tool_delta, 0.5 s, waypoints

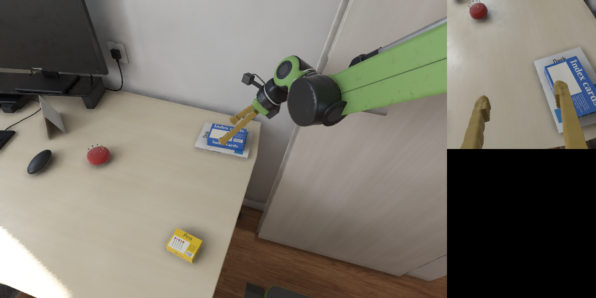R 41 462 530, -56 82 15, 32 4 95, 96. Camera 1373, 4 72 69, 100 -5 0

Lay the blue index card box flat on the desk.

R500617580504490485500
